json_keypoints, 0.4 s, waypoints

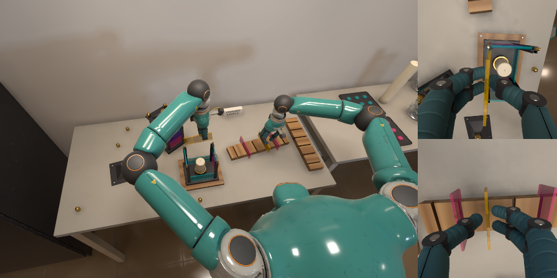R 496 -143 87, -1 1 -100, -5 100 1, 12, tips 0 -15 146, 12 14 146, -12 14 146. L 498 179 227, -1 -8 -100, -100 10 0, 0, tips 0 8 145, 12 -8 146, -12 -8 146. Base. Camera -37 334 953, 56 -19 -80, -28 -96 3
{"right": {"points": [496.9, -144.1, 206.8, 496.9, -158.9, 86.6, 495.2, -127.3, 86.9], "thumb": [0.0, -15.1, 145.6], "index": [11.5, 13.7, 146.4], "middle": [-11.5, 13.6, 146.1]}, "left": {"points": [498.7, 188.5, 346.9, 487.9, 179.6, 227.3, 507.8, 177.6, 227.3], "thumb": [0.0, 7.8, 144.6], "index": [11.5, -7.9, 146.1], "middle": [-11.5, -7.8, 145.9]}, "base": [0.0, 0.0, 0.000]}

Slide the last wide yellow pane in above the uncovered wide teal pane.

{"right": {"points": [498.6, -143.4, 178.9, 498.8, -160.0, 58.7, 496.6, -124.8, 59.0], "thumb": [0.0, -17.1, 145.6], "index": [11.5, 15.7, 146.4], "middle": [-11.5, 15.6, 146.1]}, "left": {"points": [487.2, 182.9, 326.9, 486.6, 178.0, 206.6, 506.5, 176.3, 208.2], "thumb": [0.0, -19.5, 127.7], "index": [11.5, 14.4, 134.5], "middle": [-11.5, 12.9, 134.4]}, "base": [0.0, 0.1, 0.000]}
